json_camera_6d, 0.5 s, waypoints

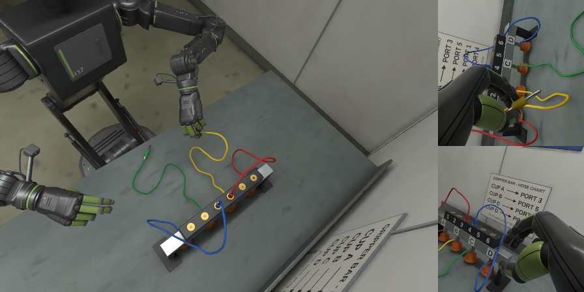R -296 148 659, 60 28 75, 76 10 -65, 26, tips 15 26 125, 24 67 125, 7 67 125, -10 40 66, -21 39 59. L -74 -48 866, 34 60 72, 16 -79 59, 8, tips 15 -36 124, 23 -60 125, 7 -57 126, -10 -42 56, -22 -42 51. Base. Camera 919, 12 -47 -87
{"right": {"position": [-0.296, 0.148, 0.659], "rotation": [0.253, -0.956, 0.152, 0.755, 0.097, -0.648], "gripper": 0.026, "thumb": [0.015, 0.026, 0.125], "index": [0.024, 0.067, 0.125], "middle": [0.007, 0.067, 0.125], "ring": [-0.010, 0.040, 0.066], "little": [-0.021, 0.039, 0.059]}, "left": {"position": [-0.074, -0.048, 0.866], "rotation": [-0.929, 0.086, 0.360, 0.156, -0.792, 0.590], "gripper": 0.008, "thumb": [0.015, -0.036, 0.124], "index": [0.023, -0.060, 0.125], "middle": [0.007, -0.057, 0.126], "ring": [-0.010, -0.042, 0.056], "little": [-0.022, -0.042, 0.051]}, "base": [0.000, 0.000, 0.000]}

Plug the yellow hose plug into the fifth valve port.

{"right": {"position": [-0.296, 0.149, 0.659], "rotation": [0.253, -0.955, 0.152, 0.755, 0.097, -0.648], "gripper": 0.026, "thumb": [0.015, 0.026, 0.124], "index": [0.024, 0.067, 0.125], "middle": [0.007, 0.068, 0.125], "ring": [-0.010, 0.040, 0.066], "little": [-0.021, 0.039, 0.059]}, "left": {"position": [-0.059, 0.036, 0.732], "rotation": [-0.602, 0.277, 0.749, 0.391, -0.716, 0.579], "gripper": 0.000, "thumb": [0.017, -0.056, 0.116], "index": [0.021, -0.049, 0.121], "middle": [0.006, -0.047, 0.121], "ring": [-0.010, -0.042, 0.057], "little": [-0.021, -0.041, 0.051]}, "base": [0.000, 0.000, 0.000]}
